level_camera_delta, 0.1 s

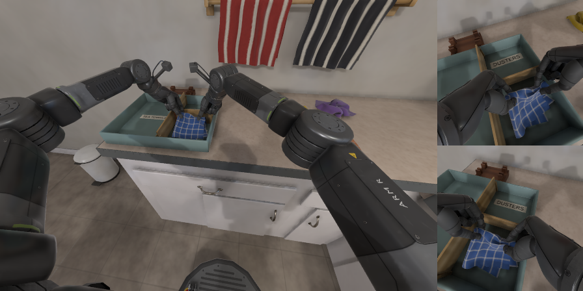R -82 347 540, -51 85 -16, 14 26 96, 1, tips 15 35 124, 16 58 125, 7 44 72, -10 41 63, -22 39 57. L -164 347 551, 40 87 -29, -14 -26 -96, 0, tips 17 -39 123, 17 -56 124, 6 -44 67, -10 -41 59, -21 -40 54. Base. Head 8 42. Camera 430, 0 69 72, 100 0 0

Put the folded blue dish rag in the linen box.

R500499503500500500506t500495500i499506501m500500502r500500502l500500502 L500499504500500500508t498511501i498491501m500501507r500500506l500501505 B500500500
